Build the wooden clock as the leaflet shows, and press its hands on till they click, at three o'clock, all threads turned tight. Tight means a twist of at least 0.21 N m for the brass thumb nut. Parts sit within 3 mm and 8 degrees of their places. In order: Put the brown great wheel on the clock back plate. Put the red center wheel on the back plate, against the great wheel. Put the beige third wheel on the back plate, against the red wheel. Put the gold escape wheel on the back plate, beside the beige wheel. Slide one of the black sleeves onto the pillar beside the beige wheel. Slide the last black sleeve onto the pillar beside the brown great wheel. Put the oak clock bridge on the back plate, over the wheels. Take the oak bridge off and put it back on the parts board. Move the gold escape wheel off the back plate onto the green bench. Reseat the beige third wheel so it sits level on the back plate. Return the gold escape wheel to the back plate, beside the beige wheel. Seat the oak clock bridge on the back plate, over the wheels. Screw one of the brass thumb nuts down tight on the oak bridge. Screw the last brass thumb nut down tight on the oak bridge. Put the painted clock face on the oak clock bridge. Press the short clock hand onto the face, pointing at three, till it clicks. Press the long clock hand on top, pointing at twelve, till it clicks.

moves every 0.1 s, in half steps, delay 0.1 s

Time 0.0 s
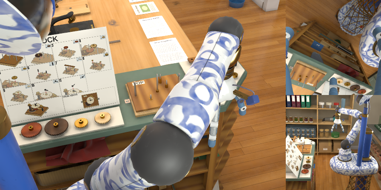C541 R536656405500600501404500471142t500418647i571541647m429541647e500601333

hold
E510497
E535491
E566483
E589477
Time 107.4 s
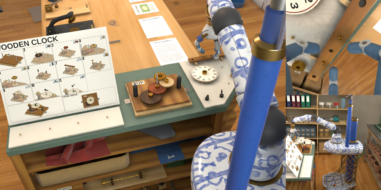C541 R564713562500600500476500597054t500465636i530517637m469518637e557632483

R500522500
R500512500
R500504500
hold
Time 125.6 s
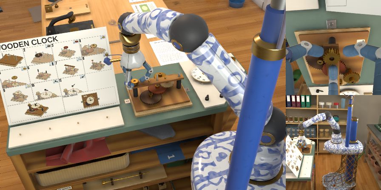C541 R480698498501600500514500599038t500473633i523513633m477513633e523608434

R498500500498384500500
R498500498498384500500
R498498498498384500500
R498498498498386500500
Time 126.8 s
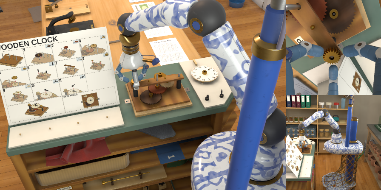C541 R480698497500600500432500427038t500473633i523513633m477513633e534605444

R504500500498386500500
R504500500498384500500
R502500500500384500500e513500511
R502500502500392500500
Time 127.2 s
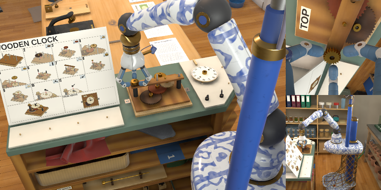C541 R481698497500600500524500403038t500473633i523513633m477513633e539604449

R502498500500432500500
hold
hold
hold
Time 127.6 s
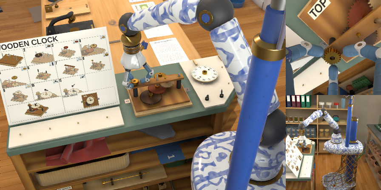C541 R481698497500600500551500414038t500473633i523513633m477513633e540604450

R498502502500500500500t500506500i495497500m505498500
hold
Ri495497500m504497500
R500500500t500503500i495497500m504497500
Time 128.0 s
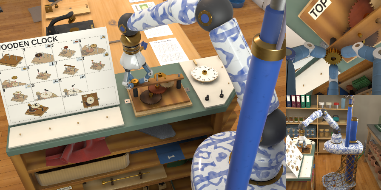C541 R480699497500600500552500414028t500478633i519511633m481512633e540605450

Rt500498500i499500500m504497500
R500500500500508500500m505498500
R500500500500550500500t500501499i496498498m502499499
R500500500500594500500t500505497i492496495m506497495
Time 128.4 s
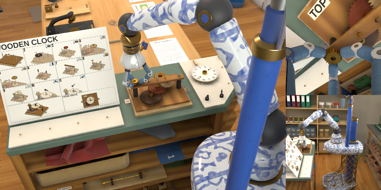C541 R481699497500600500537500407027t500477633i519510634m483510633e539605450

R500500500502614500500t500508496i488494493m509494493
R500500500502618500500t500508495i488494492m510493492
R500498500500618500500t500507496m510493493
R500498500500618500500i489494493e478502480
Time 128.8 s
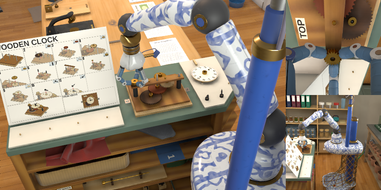C541 R480699497500600500452500412024t500479632i517509632m484510632e536605446

R500498500502618500500
R502498500502616500500
R502498500502618500500
R502498498502618500500
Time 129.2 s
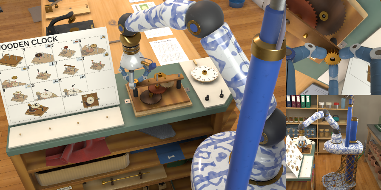C541 R480699498500600500401500483024t500479632i516510632m483510632e532605442

R502498498502618500500
R502498498500618500500e478506480
R502498498500618500500
R502498496502616500500
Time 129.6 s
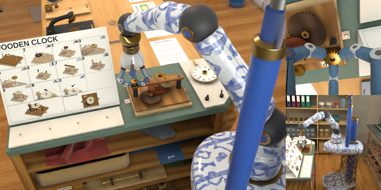C541 R480699498500600500425501566024t500479632i516510632m483510632e527606438

R502498496502618500500
R502498496502618500500
R500498496502618500500
R500498496500618500500e476512477
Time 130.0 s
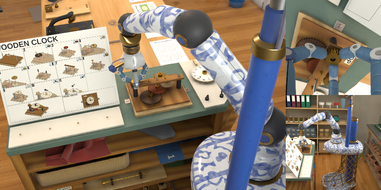C541 R480699498500600500494500600024t500479632i516510632m483510632e524607435

R500498496500616500500
R500498496502616500500
R500498496502618500500
R500498496502618500500
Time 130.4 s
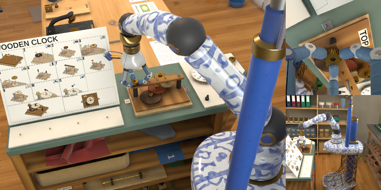C541 R481699498500600500581500558024t500479632i517510633m484510632e518611430

R498498496500618498500e472520477
R498498496500618498500
R498500496502618500500m510494493
R498498496502608500500
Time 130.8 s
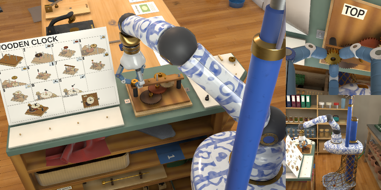C541 R481699498500600500596500473024t500479632i517510633m484510632e513615426

R498498498500568500500
hold
hold
hold
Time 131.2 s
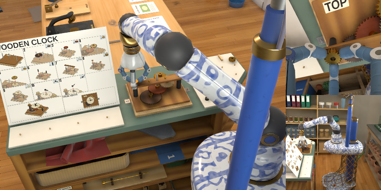C541 R481699498500600500584500445024t500479632i517509633m484510632e511616425

Rt500503498i494497496m505497497
R498496498t500499500i499500500m501500500
R500496498500488500500i501500500m499500500
R500498498500472500500t500498500i501500500m498501500
R500500500498436500500t500498500i501500499m498501499e509494507
R500500500498400498500t500497500i501501499m497502500
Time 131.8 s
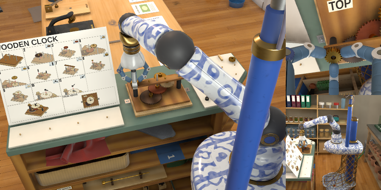C541 R480699497500600500591500460028t500477632i520511634m483511633e512615425

R500500500500386500500t500495500i505503499m495502500
R500498500500384502500t500497500m495502500
R500498500498384500500
R500500500498384500500i501501500
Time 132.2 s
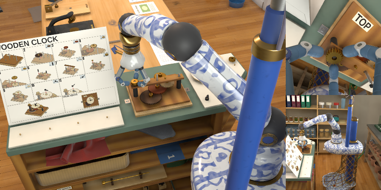C541 R480699497500600500590500543037t500473632i524513633m478513632e517612428

R500500500498386500500i499500500e518488516
R502498500498384500500
R500500500498384500500t500500501
R500500500498384500500
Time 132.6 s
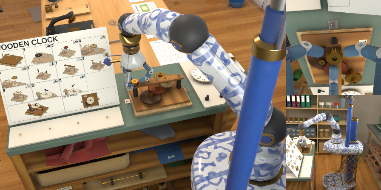C541 R480699497501600500525500597038t500473632i523514633m477514632e521609432

R500498500500386500500
R500498500498384502500e519492514
R500500500498384500500
R500500500498384500500
